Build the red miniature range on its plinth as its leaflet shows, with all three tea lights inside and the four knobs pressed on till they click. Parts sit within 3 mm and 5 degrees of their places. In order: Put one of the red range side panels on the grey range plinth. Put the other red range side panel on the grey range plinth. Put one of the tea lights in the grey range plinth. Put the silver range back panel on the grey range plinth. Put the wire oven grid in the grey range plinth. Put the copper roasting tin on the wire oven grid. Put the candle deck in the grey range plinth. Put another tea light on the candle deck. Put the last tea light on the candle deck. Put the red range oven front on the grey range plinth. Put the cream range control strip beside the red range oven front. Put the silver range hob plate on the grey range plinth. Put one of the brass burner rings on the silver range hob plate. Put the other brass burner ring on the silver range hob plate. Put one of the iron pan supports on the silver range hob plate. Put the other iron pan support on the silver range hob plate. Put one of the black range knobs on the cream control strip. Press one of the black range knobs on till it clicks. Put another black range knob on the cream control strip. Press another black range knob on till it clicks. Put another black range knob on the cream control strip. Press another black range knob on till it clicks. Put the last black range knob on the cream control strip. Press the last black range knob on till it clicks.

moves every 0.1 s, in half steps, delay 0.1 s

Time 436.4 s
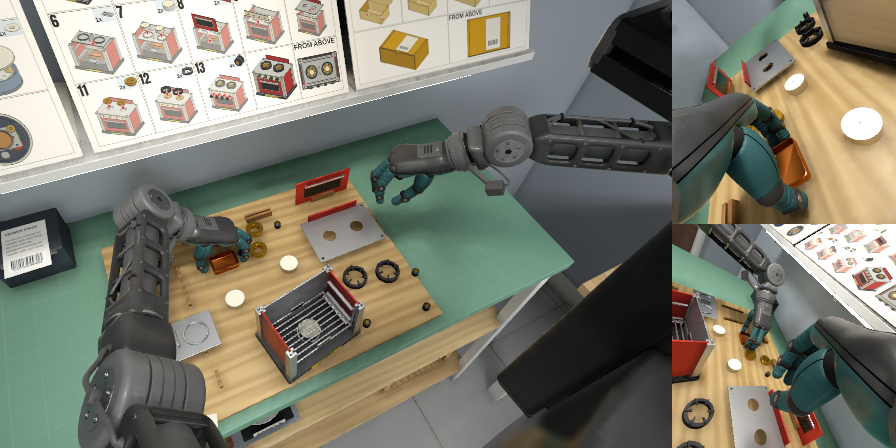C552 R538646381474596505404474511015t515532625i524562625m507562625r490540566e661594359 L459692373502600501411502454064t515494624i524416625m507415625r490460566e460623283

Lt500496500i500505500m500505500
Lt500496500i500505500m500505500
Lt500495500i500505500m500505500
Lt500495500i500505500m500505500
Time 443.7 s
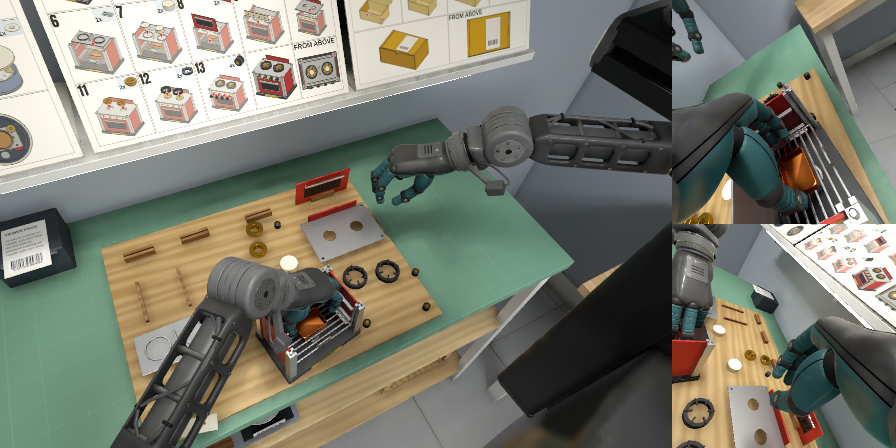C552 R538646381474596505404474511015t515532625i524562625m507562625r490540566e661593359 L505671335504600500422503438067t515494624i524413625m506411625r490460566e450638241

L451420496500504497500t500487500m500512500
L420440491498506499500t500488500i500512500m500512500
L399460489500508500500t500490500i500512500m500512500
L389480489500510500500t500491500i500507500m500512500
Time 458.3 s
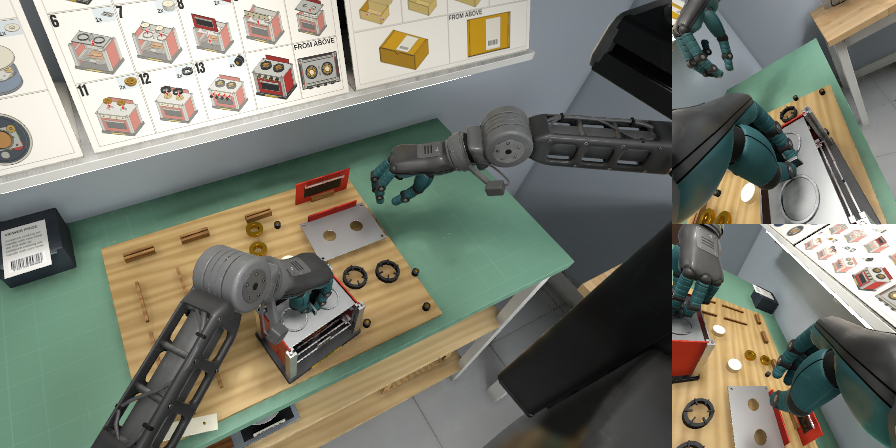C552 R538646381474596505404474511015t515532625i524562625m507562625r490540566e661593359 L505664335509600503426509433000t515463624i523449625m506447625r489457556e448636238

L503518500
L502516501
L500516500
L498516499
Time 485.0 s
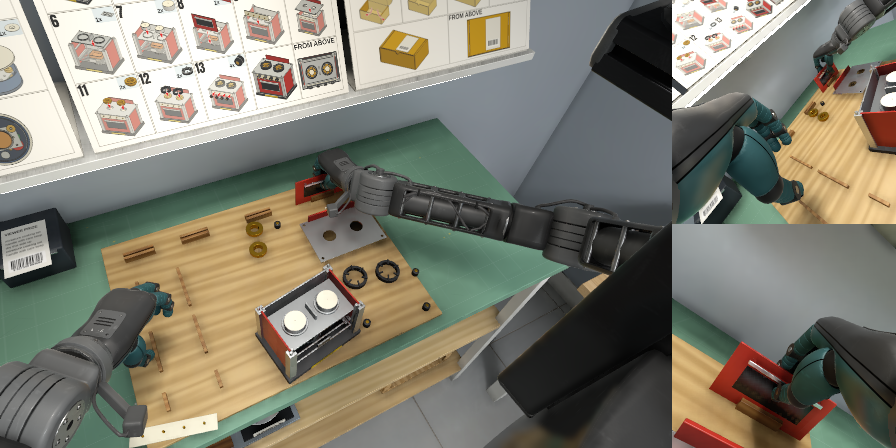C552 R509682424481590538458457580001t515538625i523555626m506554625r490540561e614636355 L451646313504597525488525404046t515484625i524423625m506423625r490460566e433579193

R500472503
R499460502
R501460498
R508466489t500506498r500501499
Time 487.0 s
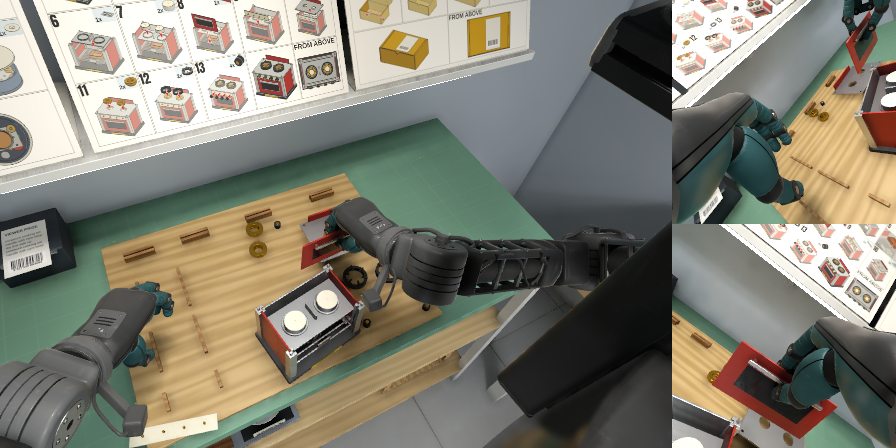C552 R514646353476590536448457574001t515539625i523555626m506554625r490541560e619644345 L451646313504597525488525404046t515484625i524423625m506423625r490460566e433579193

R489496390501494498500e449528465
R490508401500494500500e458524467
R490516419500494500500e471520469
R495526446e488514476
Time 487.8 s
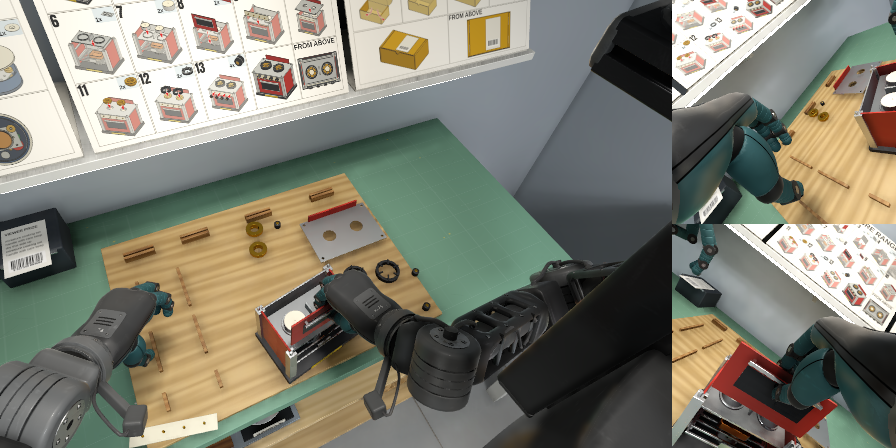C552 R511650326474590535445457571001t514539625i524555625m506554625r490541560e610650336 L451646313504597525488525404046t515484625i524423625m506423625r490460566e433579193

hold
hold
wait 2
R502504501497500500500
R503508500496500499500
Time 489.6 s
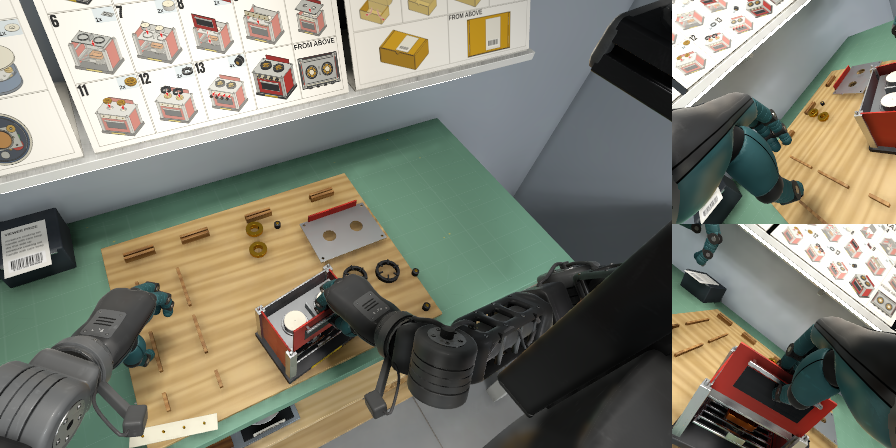C552 R511654326475591532444459572001t514539625i524555625m506554625r490541560e613650336 L451646313504597525488525404046t515484625i524423625m506423625r490460566e433579193

R501504498
R503504500
hold
hold
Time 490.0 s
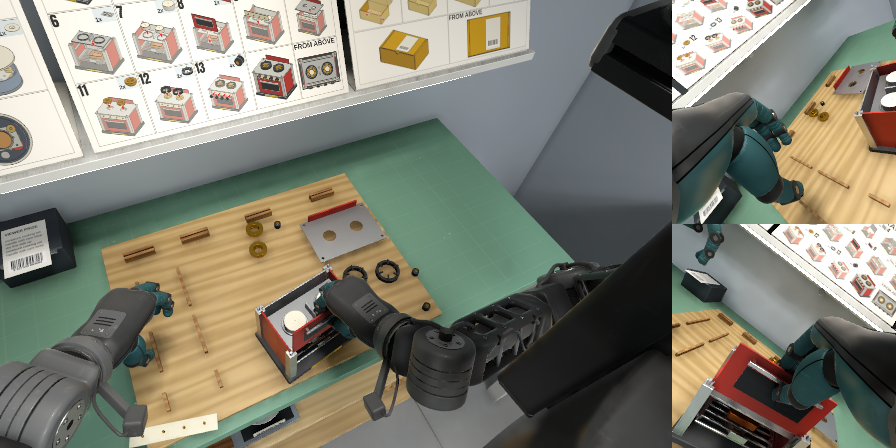C552 R511655326475591532444459572001t514539625i524555625m506554625r490541560e614650336 L451646313504597525488525404046t515484625i524423625m506423625r490460566e433579193

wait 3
R502508501
R502516501t501506498
R502530501
R500540500
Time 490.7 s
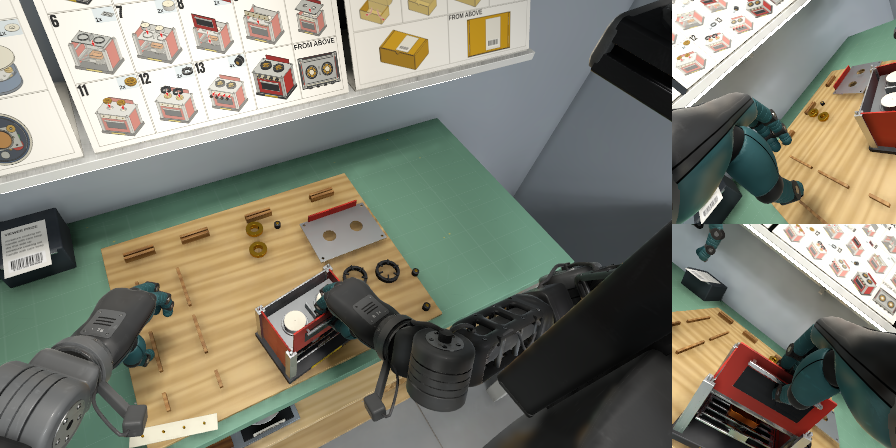C552 R512657326475591532444459572001t514539625i524555625m506554625r490541560e615651335 L451646313504597525488525404046t515484625i524423625m506423625r490460566e433579193

R500548500e514498501
R500548500e513498502
R499544502e512500501
R499538502t500504499m500498499e510500497
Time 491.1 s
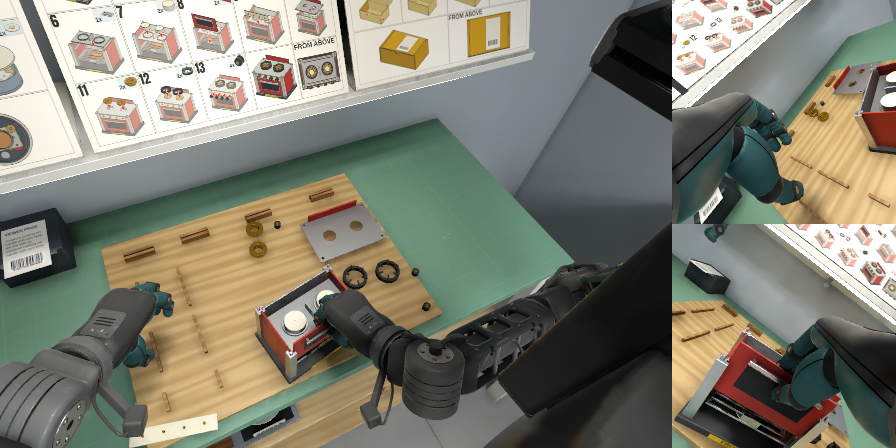C552 R512667326475591532444459572001t515538625i524555625m506554625r490541560e618650335 L451646313504597525488525404046t515484625i524423625m506423625r490460566e433579193

R500528503508500506500t500502500i500499500m500499500e511500498
R500518503518500513500t500499500i500501500m500501500e514498498
R502512501523500519500t500498499i500504500m500504500e514498498
R503512500523500519500t500496499i500506500m500506500e512498497
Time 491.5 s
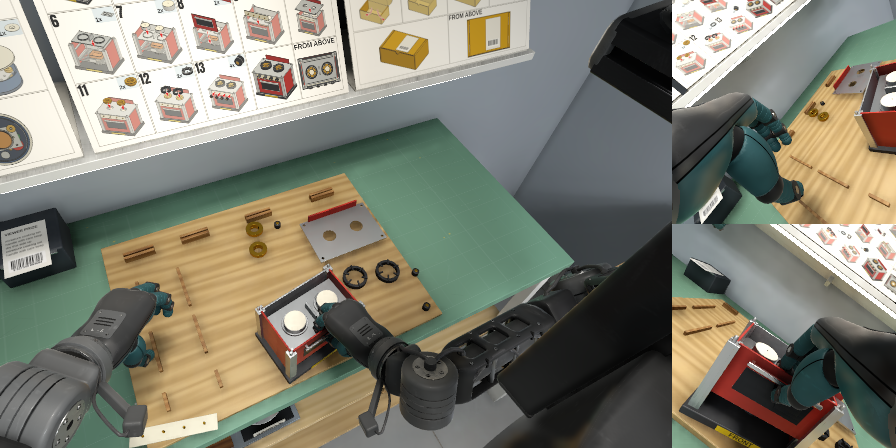C552 R511671326469587539446450568004t515535625i524555625m506554625r490541560e620650335 L451646313504597525488525404046t515484625i524423625m506423625r490460566e433579193

R504512498524500518500t500487499i500514500m500517501r500499503e510500497
R502512497524500518500t500487499m500517500r500499504e505502496
R502510497523500519500t501489499m500510500r500499504e502502497
R502508497523500519500t501495499m500501500r500500503e500502497
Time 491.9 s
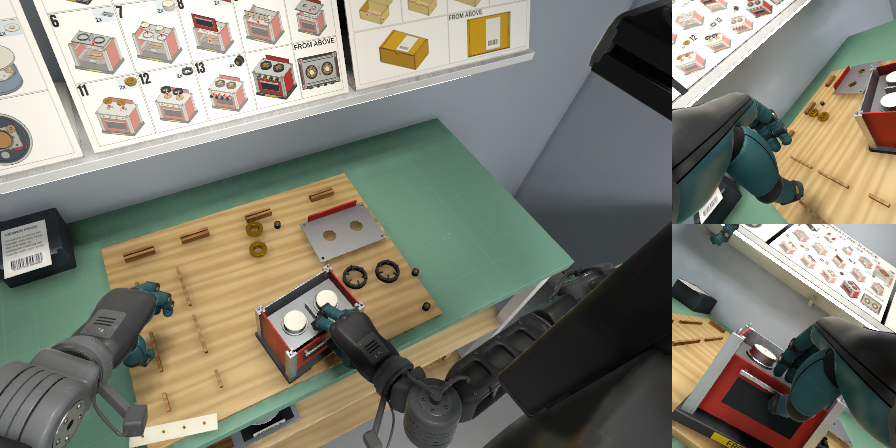C552 R512673326459574553454433558033t515522624i524568625m506571625r490540563e622650334 L451646313504597525488525404046t515484625i524423625m506423625r490460566e433579193

R502510497524500518500t500501500m500497500
R502512497524500518500t500504500
R502514497524500518500t500504501
R501514498521500518500
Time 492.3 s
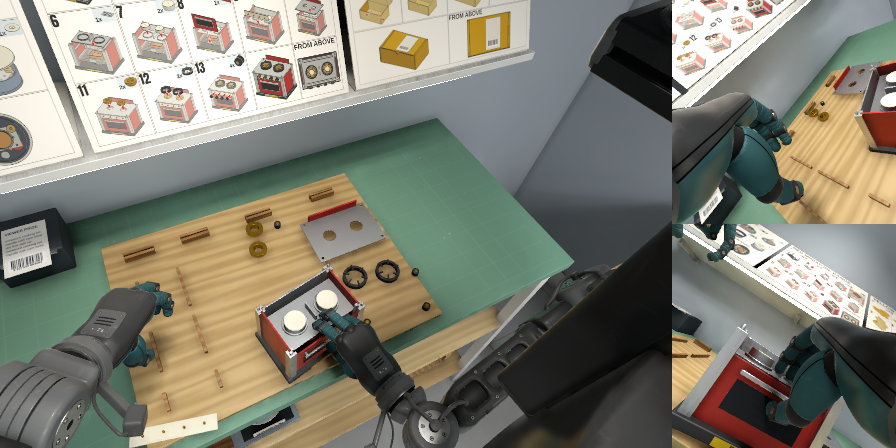C552 R512675326450558564464419546032t515522624i524569625m506569625r490540566e621651333 L451646313504597525488525404046t515484625i524423625m506423625r490460566e433579193

R500510500513500512500t500502500
R500504500506500505500
hold
hold
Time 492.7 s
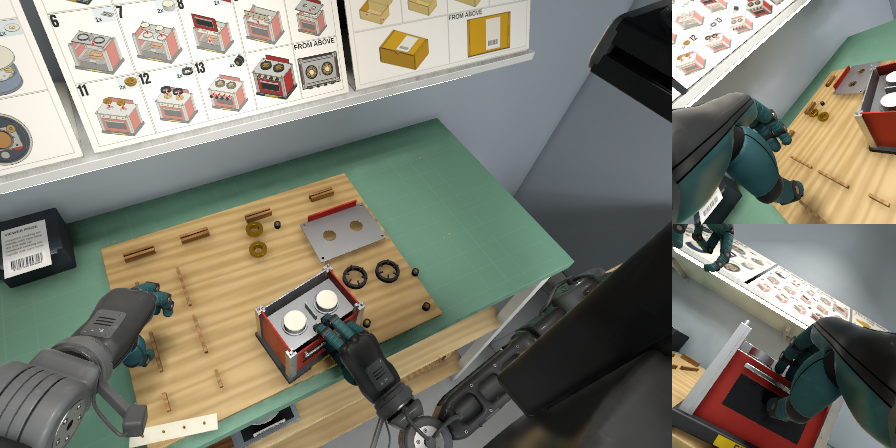C552 R512676326446549569470413538030t515524624i524569625m506569625r490540566e620652332 L451646313504597525488525404046t515484625i524423625m506423625r490460566e433579193

hold
Li500498500
Lt500506501i498491501m499510495
Rt499500500 Lt500517501i496484501m499526479
Lt500524499i495478499m500531460
Lt500521497i494482497m501518463
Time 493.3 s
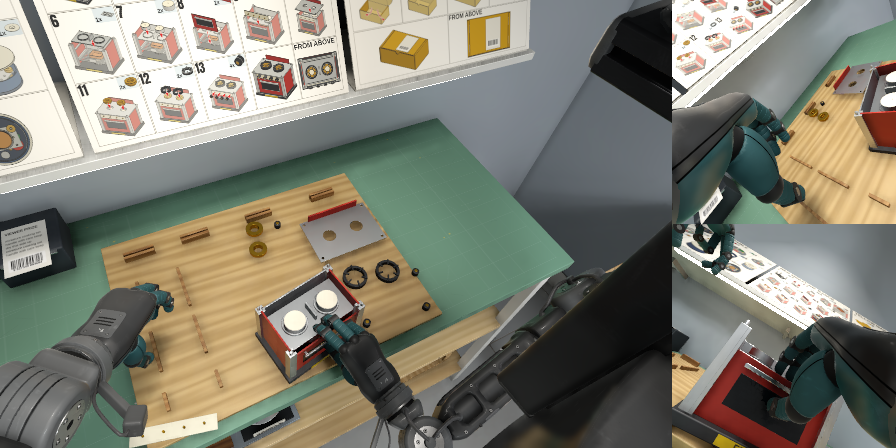C552 R512676326446549569470413538030t515524624i524569625m506569625r490540566e620652332 L451646313504597525488525404054t515496626i521409627m505444610r490460566e433579193

Li495489497m501507477
Lm501501489
Lm500501494
Rt500500501 Lm500500496
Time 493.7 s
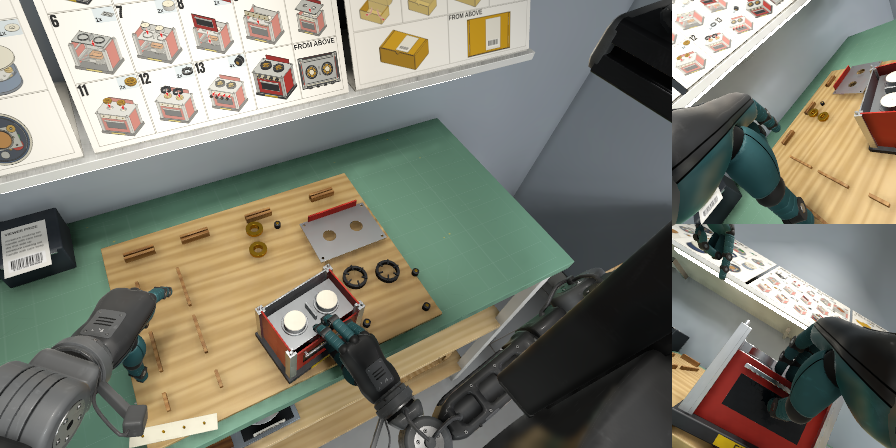C552 R512676326446549569470413538030t515524624i524569625m506569625r490540566e620652332 L451646313504597525488525404071t515512623i515395624m506456577r490460566e433579193

hold
hold
hold
R507494490 L501516491498496499500t500489502i500510502
R514488481 L503536482494492498500t500483500i500518497
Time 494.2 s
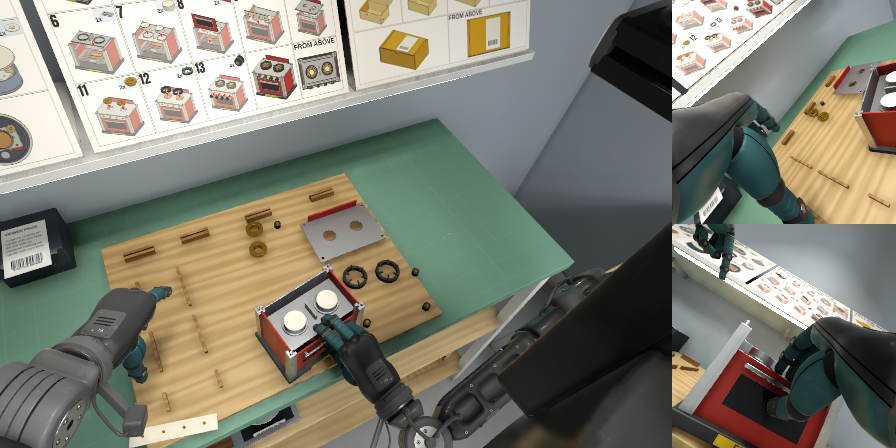C552 R512676326446549569470413538030t515524625i524569625m506569625r490540566e620652332 L451646313504597525488525404071t515512623i515395624m506456574r490460566e433578193

R520476473t500500499 L505562469490488500500t500484497i500516496
R522462477498498499500 L507578460487484501500t500488491i500514485
R520446500496492492500e528480530 L507588456486480499500t501488484i501512486
R516436532493486485500 L509590454484478498500t501490487i501510490
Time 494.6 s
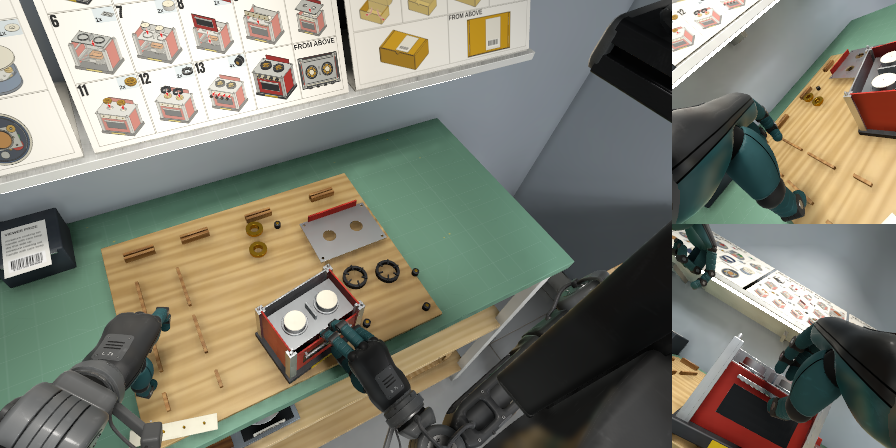C552 R516670321446550567468413539030t515524624i524569625m506569625r490540566e624650333 L452659306502598518498518402038t515491618i515419614m506456574r490460566e433581192

R509440566490480480500 L509592457483478500500t501491492i501503497
R501450583487476478500 L509592454484480501500t500497497i500503499
R497456589486474475500e550416584 L507590456484480501500t500498499i500501500
R494458590488474476500e545408580 L506582462487482501500t500499499i500503499m500500498r500500499
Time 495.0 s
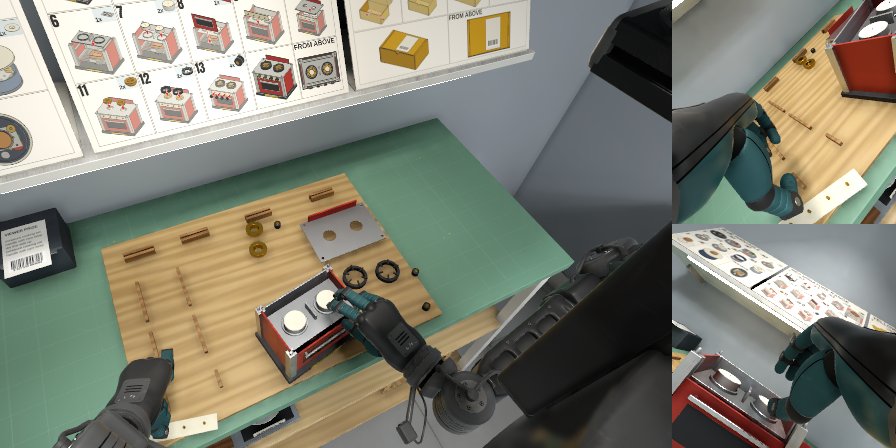C552 R517659334445563555450423539030t515524624i524569625m506569625r490540566e635637349 L453678296500600508513507401025t516481607i516426608m506456574r490460566e435592190

R496458591488474476500 L505564476490488500500t500498500i500501500m500500501r500500501
R497460589485474477500 L502546487t500499500i500502500m500500499r500500499
R500460589485474477500 L500524497t500499500i500500501m500500501r500500501
R506464586486474475500 Li500502500m500500499r500500499
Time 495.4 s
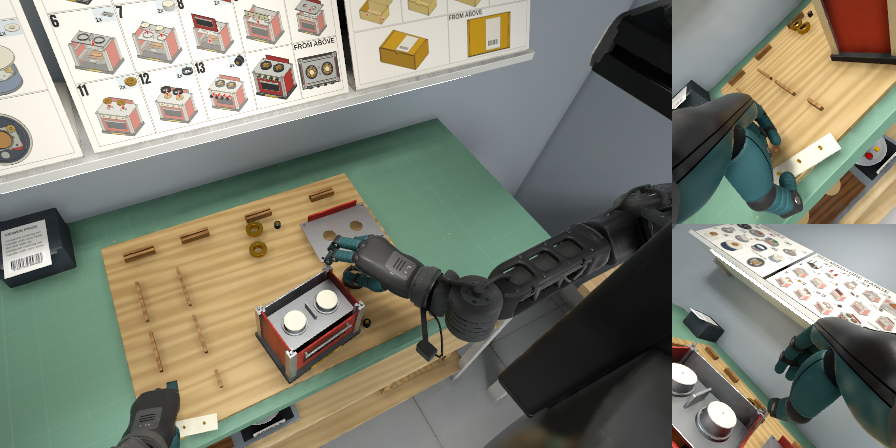C552 R516651352449577539431437535030t515524624i524569625m506569625r490540566e643617361 L454690292500600502521502402022t516479606i517428608m506456574r490460566e438600189

R518468580486474475500 Li500499500m500500501r500500501
R530474574485476477500
R543482566485476477500 Li500499500
R551490559487478478500
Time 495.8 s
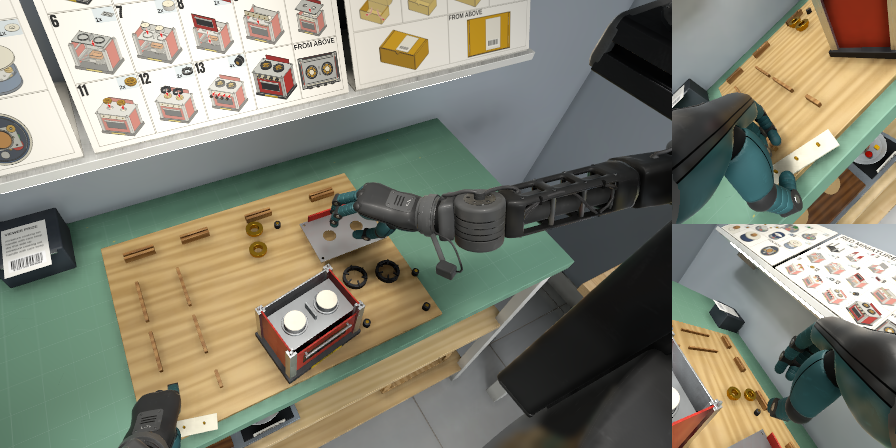C552 R521646368458588523416453526030t515524624i524569625m506569625r490540566e652597365 L454690292500600502520502402022t516479606i517427608m506456574r490460566e438600189

R552494551487480481500
R548496540487482483500e525438493
R546496536491484486500e520448493
R541498532492488487500e515462493
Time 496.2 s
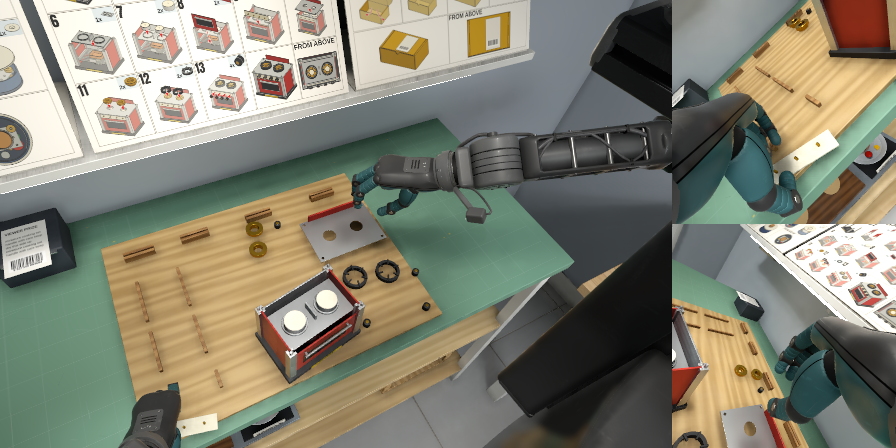C552 R532645377468594510407467517030t515524624i524569625m506569625r490540566e658584363 L454690292500600502520502402022t516479606i517427608m506456574r490460567e438600189

R533500526494490488500
R518500513496492492500
R508500506
hold
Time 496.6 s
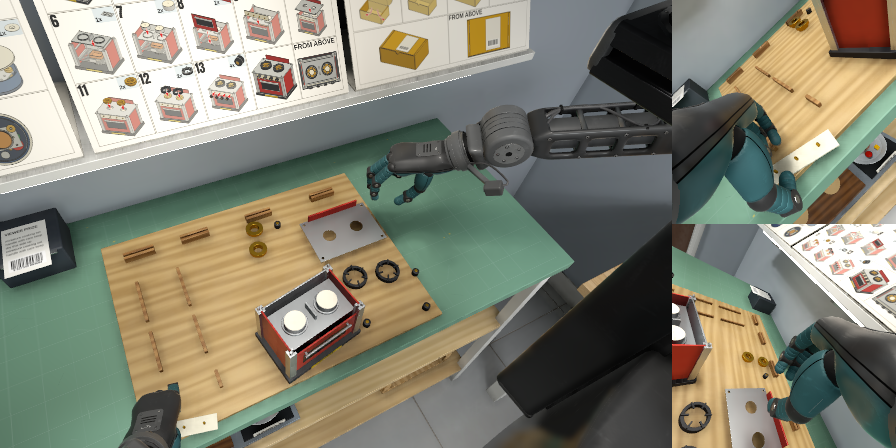C552 R538645381474596505404473511030t515524624i524569625m506569625r490540566e659582362 L454690292500600502520502402022t516479606i517427608m506456574r490460567e438600189

hold
L496514502
L495526504501498498500
L495528504
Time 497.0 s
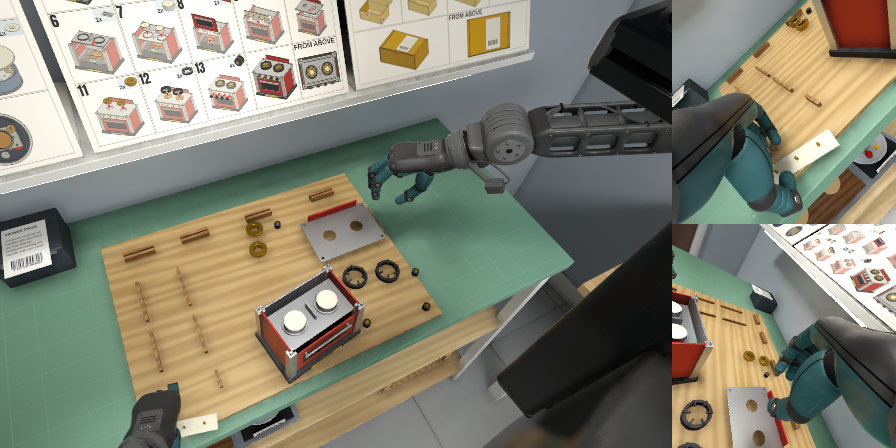C552 R538645381474596505404474512030t515524624i524569625m506569625r490540566e659582362 L453692292500600502521502402022t516479606i517427608m506456574r490460567e439603189

L498520503
L498518503
L499516502
L500512500
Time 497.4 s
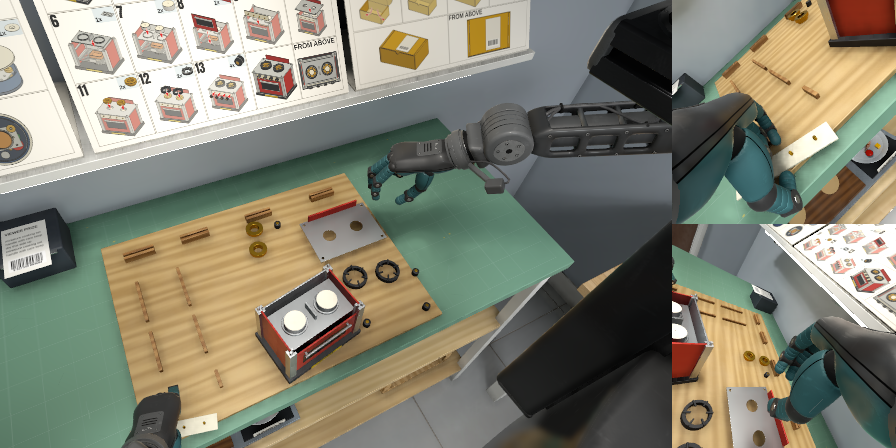C552 R538645381474596505404474512030t515524624i524569625m506569625r490540566e659582362 L453696293501600502521502402022t516479606i517427608m506456574r490460567e441607189

hold
hold
R501500498 L502504497499500502500t501495500i500504501
hold
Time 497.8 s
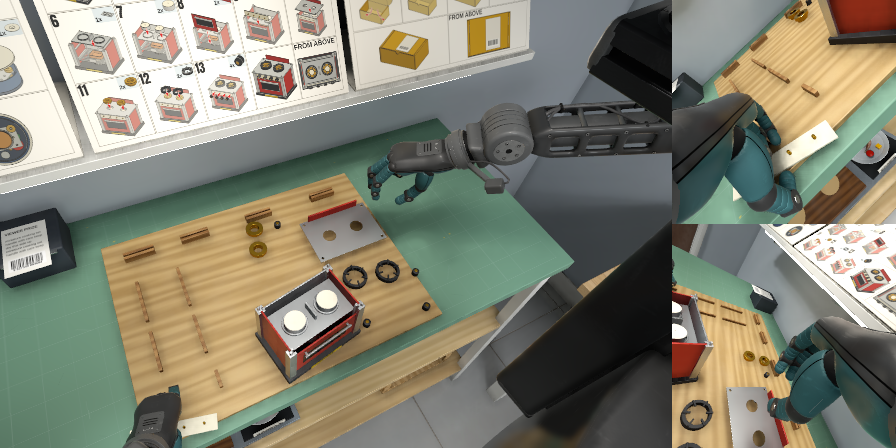C552 R538645381474596505404474511030t515524624i524569625m506569625r490540566e659582362 L452697293500600503521503402020t516478606i517429607m506456574r490460567e441607189

hold
Lt500502500i501504501
hold
Li500504501
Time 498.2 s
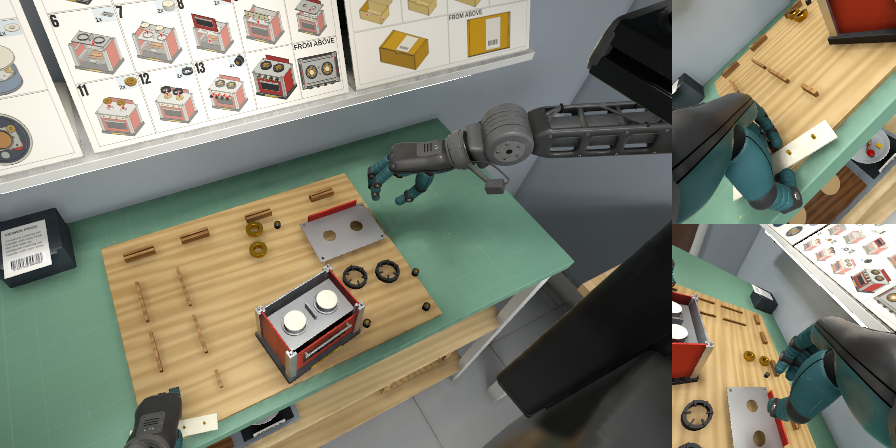C552 R538645381474596505404474512030t515524624i524569625m506569625r490540566e659582362 L453697293500600503521503402017t517478606i518434607m506456574r490460567e441607189

Li500504501
Li500504501
Li501504501
Li501504501
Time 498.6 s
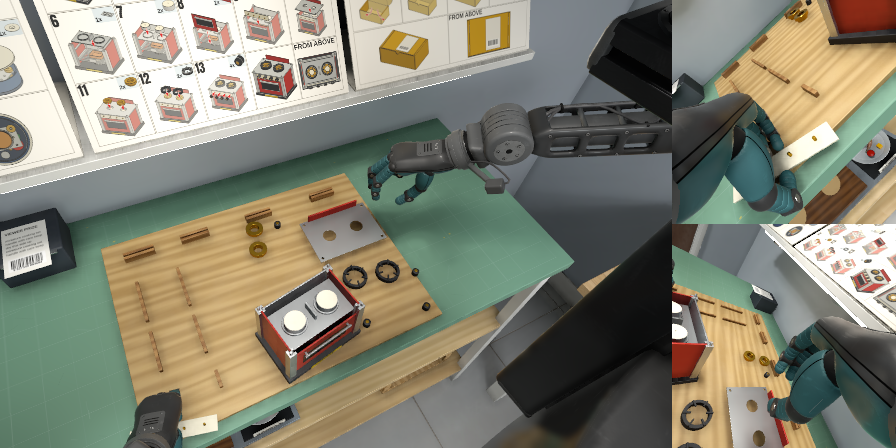C552 R538645381474596505404474512030t515524624i524569625m506569625r490540566e659582362 L453697293500600503521503402016t517478606i518438607m506456574r490460567e441607189

Li500504501
Li500504501
Lt500499500i499500500
Lt500497499i500501499m500500499r500500498
Lt500495499i500502499m500500497r500500497
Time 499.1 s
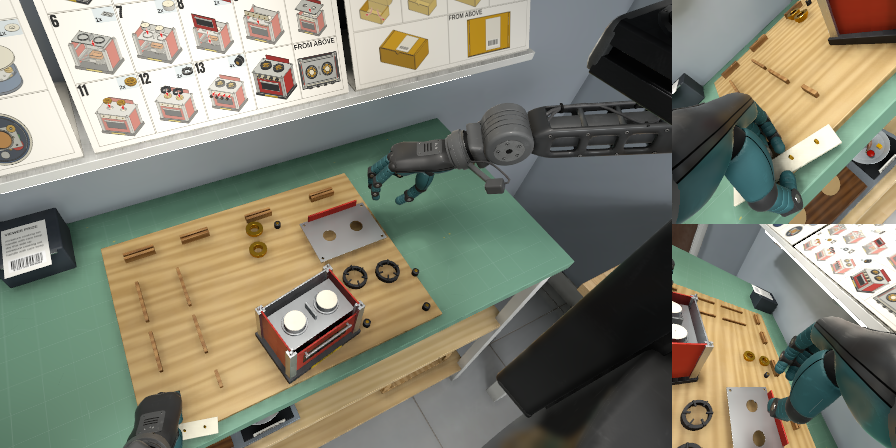C552 R538645381474596505404474512030t515524624i524569625m506569625r490540566e659582362 L453697293500600503521503402014t517478606i518440607m506456574r490460566e441607189

Lr500500497
L500504497i501504499m500500497r500500497
Lt500498499m500500497r500500497
Lm500500497r500500497
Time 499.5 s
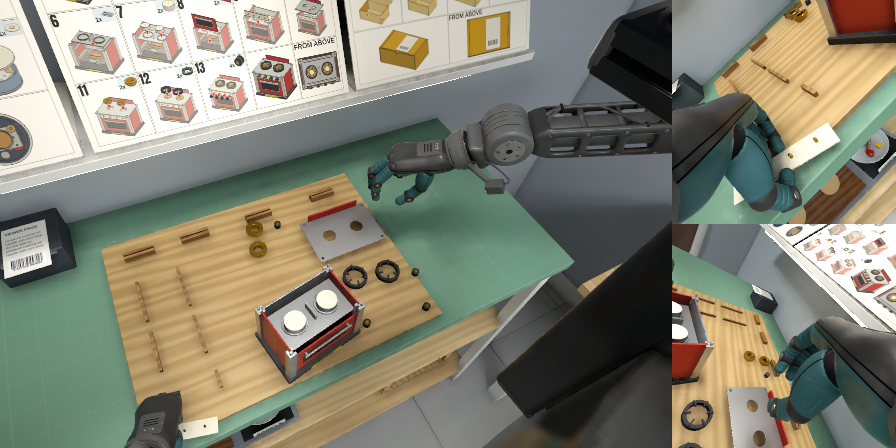C552 R538645381474596505404474512030t515524624i524569625m506569625r490540566e659582362 L453697293500600503521503402013t517476607i518439607m506456570r490460562e441607189

hold
L500498497m500500497r500499497
L500490497
L500482500
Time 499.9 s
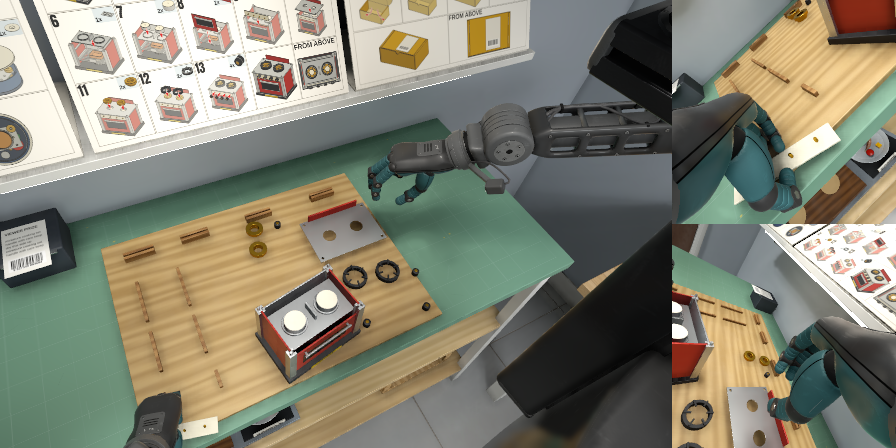C552 R538645381474596505404474512030t515524624i524569625m506569625r490540566e659582362 L453696292500600502521502402013t517476607i518439608m506456567r490459558e440606189

L498472503m500499498r500499499
L495456506
L492440507
L498432513504498501500
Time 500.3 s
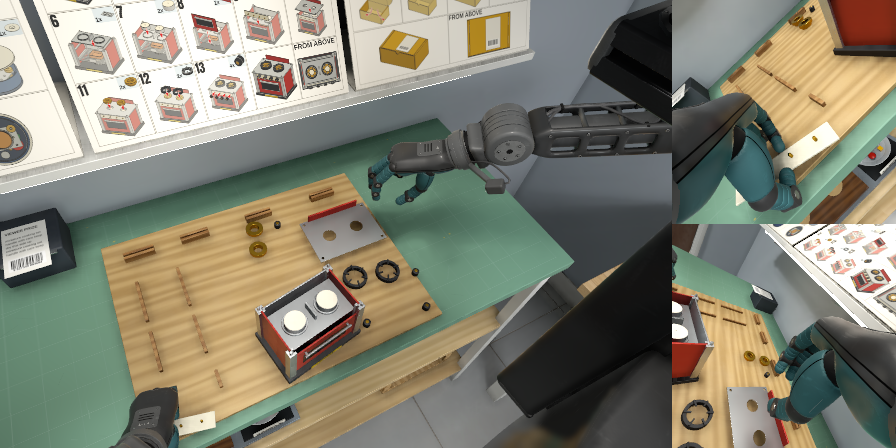C552 R538645381474596505404474512030t515524624i524569625m506569625r490540566e659582362 L452688293500600502521502402013t517475607i518439608m506455565r490458557e438599190

L505430521509496504500
L520438530519496509500
L531448540526494512500
L540460544532492514500
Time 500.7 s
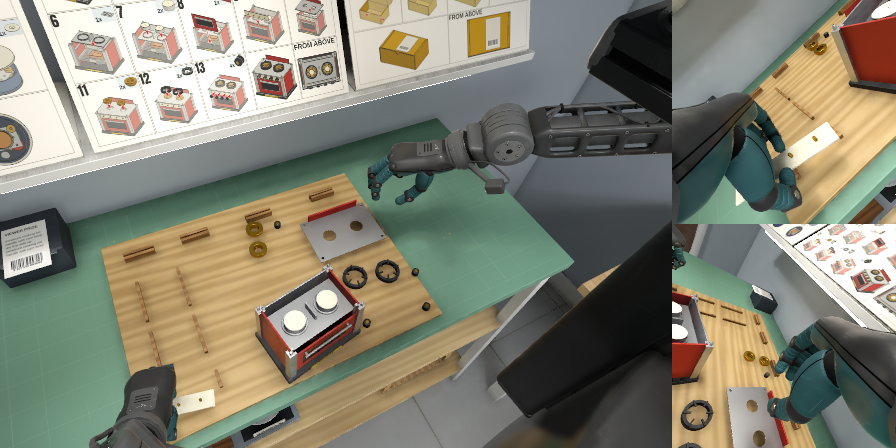C552 R538645381474596505404474512030t515524624i524569625m506569625r490540566e659582362 L455675300494599514524515404013t517475607i518439608m506455565r490458557e437596189

L545466547535492516500
L546470549534492518500
L546472549534492518500
L546470549535492516500
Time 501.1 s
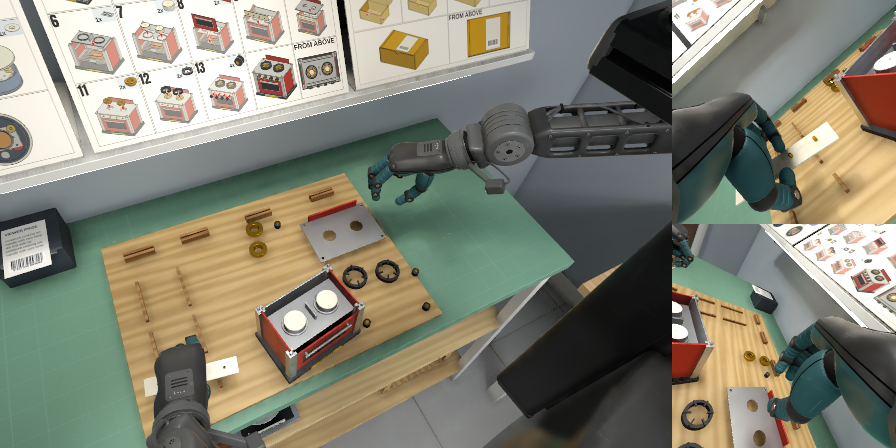C552 R538645381474596505404474512030t515524624i524569625m506569625r490540566e659582362 L463668310482591537526540412013t517475607i518439608m506455565r490458557e448616187

L546470546535492516500
L546472549535492516500
R498500499t500504500i500496500m500497500 L546474549536492519500
R486502492498506499500i500498500m500499500r500500499 L546474549536492519500e597578524
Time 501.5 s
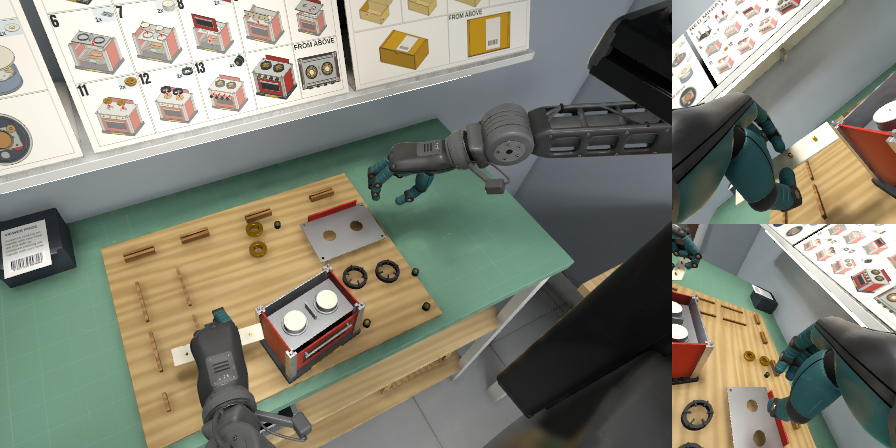C552 R538645381474597505404474512029t515525624i524569625m506569625r490540566e659582362 L472661321469577556525564427013t517475607i518439608m506455565r490458557e467636188

R471504479498514496500i500497500m500497500r500500501 L547474547535492516500e590564529
R453506463496524495500t500502500r500500499 L547476544535492516500e582554533
R445506450496532495500t500499500i500499500m500501500r500500501e446532533 L550480537534492518500e570544533
R446506436496536495500t500499500m500500501 L554486527536492519500e550534537
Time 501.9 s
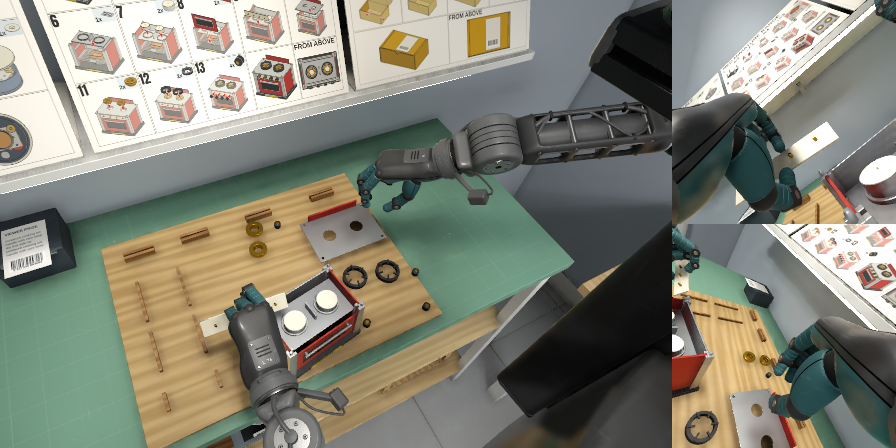C552 R530646375479597506406478526023t515528624i524566625m506566625r490540565e652585368 L481656330457557570521582447013t517475607i518439608m506455565r490458557e484648194

R453504426498538493500 L556490518537492517500
R465502420498538493500m500499500 L562496510535492516500
R475504415496538495500t500501500 L565500503534492518500
R486506413495538494500 L569506493536492519500
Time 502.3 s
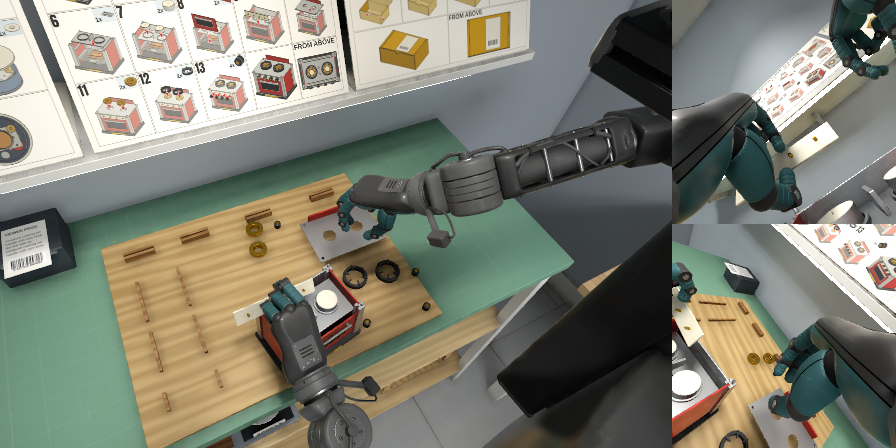C552 R522647359484598509416482551024t515527624i524566625m506566625r490540566e636593374 L492654333447532578513595470013t517475607i518439608m506455565r490458557e490653202

R492506412496536492500 L569510486536492519500
R498504412496536492500e390542511 L568512485535494516500
R498504414498536493500e382538506 L565512486532494514500
R497504426498530493500e392538495 L551510488525494510500i501506497
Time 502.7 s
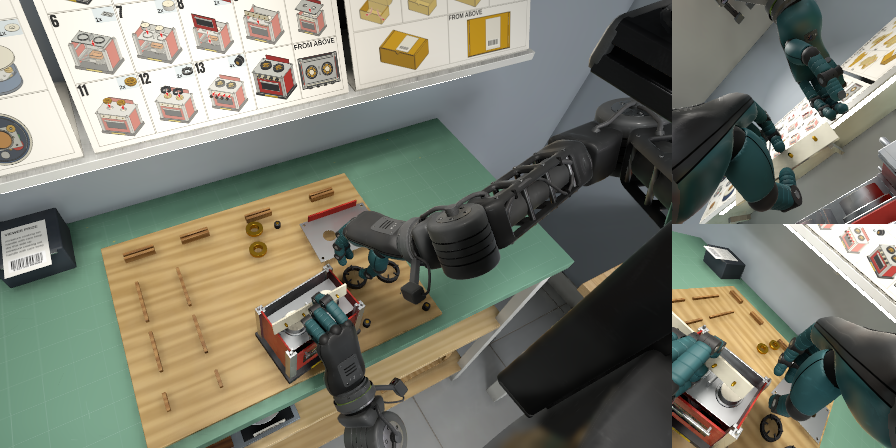C552 R521647341490599509431487571023t515528624i524566625m506566625r490540566e615601376 L506655330440506580503600495013t517475607i518439608m506455565r490458557e495657211

R491504441499520494500e408532490 L536506492516496509500
R483506458501512496500 L518504496508498506500
R478506472
R483504485 Lt499499500
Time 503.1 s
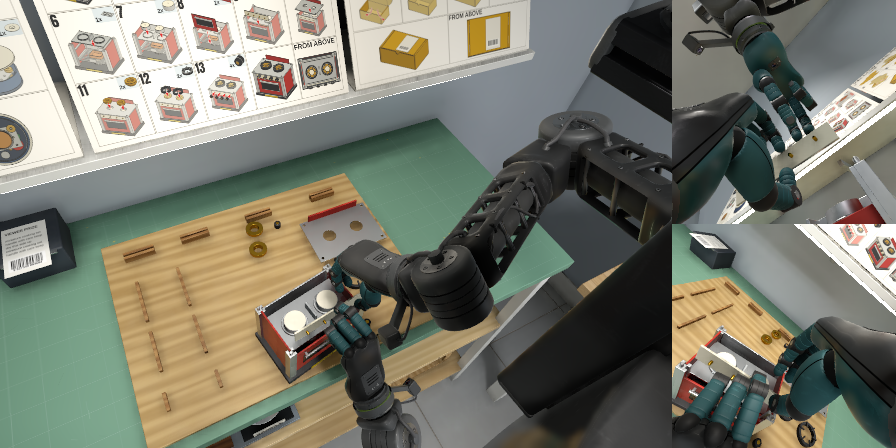C552 R519648331494599510439489578023t515528624i524566625m506566625r490540566e599607374 L511656328438497579499600503013t517476607i519439608m506455565r490458557e498658215

hold
hold
hold
Rt501499500
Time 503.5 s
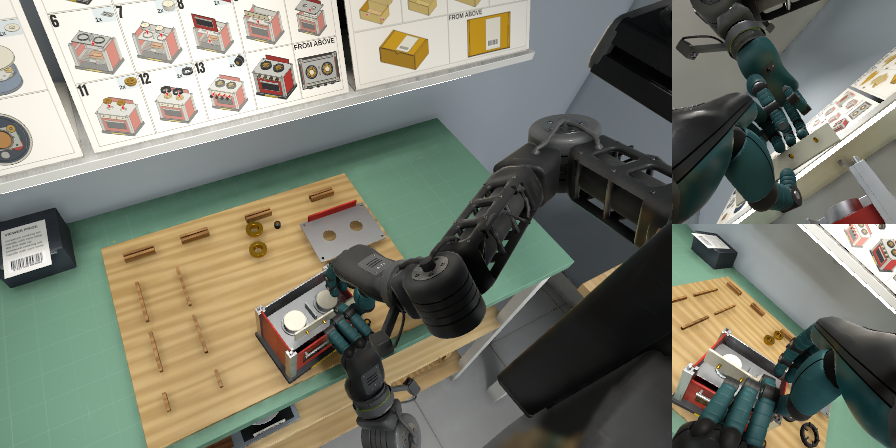C552 R518649331494599510439489578023t515528624i524566625m506566625r490540566e598607374 L511656328438497579499600503013t517476608i519440608m506455565r490458557e498658215

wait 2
R502512507496502499500
R505524514494504498500t501500501
R505528514494504498500t500500501
R501524508
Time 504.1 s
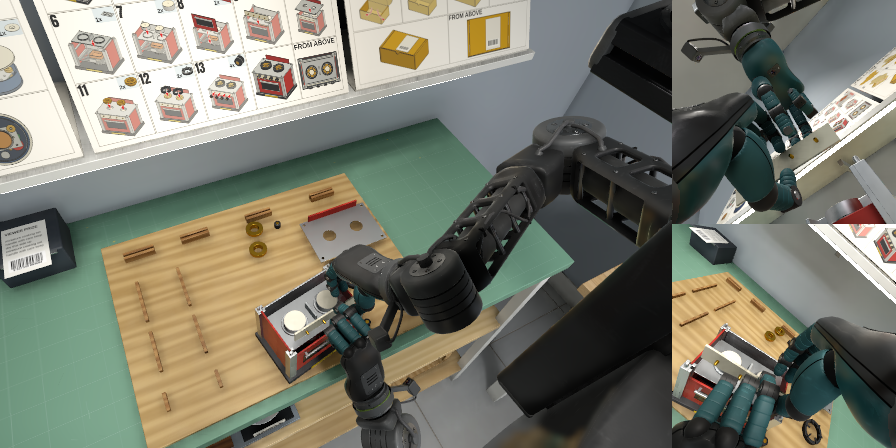C552 R519652332495600507440492580024t515527625i524566625m506566625r490540566e601609374 L511656328438497579499600503013t517476608i519440608m506455565r490458557e498658215

R499520504
R499518502t500500499
R500512500
R500506500
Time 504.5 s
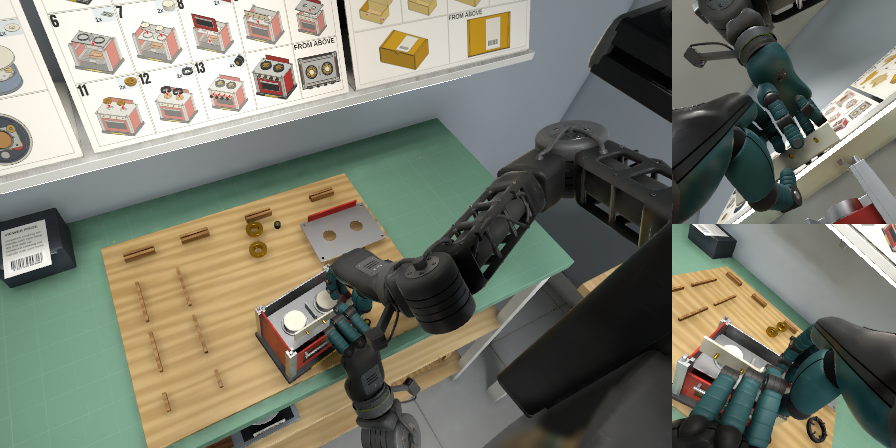C552 R518656333495600506440492580023t515528624i524566625m506566625r490540566e602610373 L511656328438497579499600503013t517476608i519440608m506455565r490458557e498658215

hold
Rt500504500i500495500m500495500
hold
Rt500504500i500495500m500495500
Rt500503500i500495500m500495500
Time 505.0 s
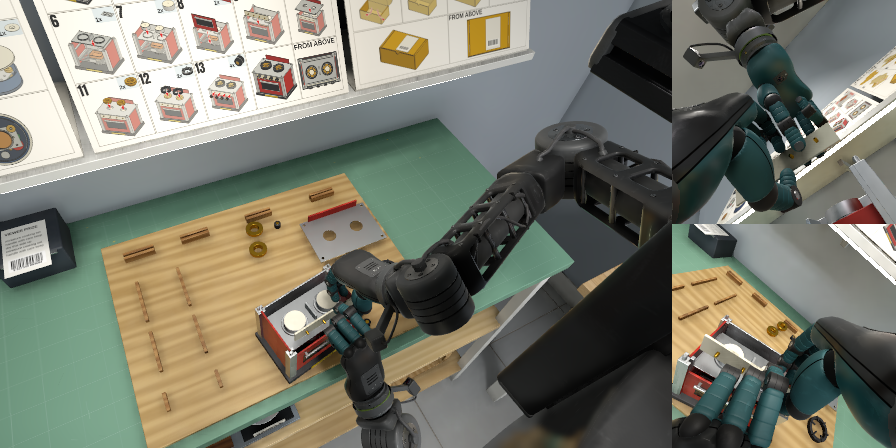C552 R518656333495600506440492580016t515531624i524561625m506562625r490540566e602610373 L511656328438497579499600503013t517476608i519440608m506455565r490458557e498658215

Rt500503500i500495500m500495500
Rt500503500i500494500m500495500
Rt499504500i500494500m500495500
Ri500494500m500495500
